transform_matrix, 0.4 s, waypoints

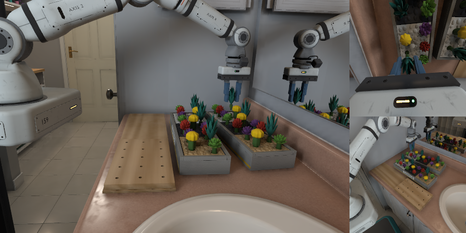R 713 292 112, -1 0 -100, -96 -27 1, 32. Base. Camera 577 -630 302, -8 96 -28, 100 9 2
matrix: 0.272 -0.962 -0.007 0.713 -0.962 -0.272 0.003 0.292 -0.005 0.006 -1.000 0.112; gripper: 0.032
base: 0.000 0.000 0.000

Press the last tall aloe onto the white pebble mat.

matrix: 0.272 -0.962 -0.007 0.712 -0.962 -0.272 0.003 0.292 -0.005 0.006 -1.000 0.094; gripper: 0.001
